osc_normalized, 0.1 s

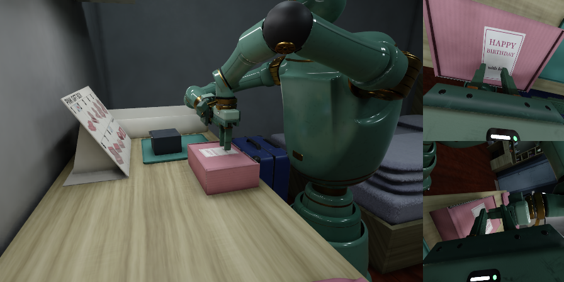R 411 -89 155, -31 90 -31, 2 33 94, 30. L 430 -6 98, 1 0 -100, 4 -100 0, 34. Base. Camera 673 726 355, -25 -92 -30, -96 26 -1

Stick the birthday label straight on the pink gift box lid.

[0.000, 0.000, 0.000, 0.000, 0.000, 0.000, 0.45, -0.008, 0.005, -0.026, 0.000, 0.000, 0.000, 0.38, 0.000, 0.000, 0.000]
